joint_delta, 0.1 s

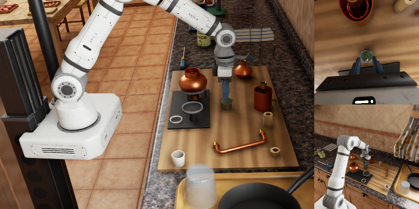R joints -13 32 97 0 50 13, 600 126 77, 0 0 -100, 0 -100 0, 34. Torso joints 520. Camera 683 -1153 784, -23 84 -50, 97 20 -11

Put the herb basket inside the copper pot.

R500500500500500500474
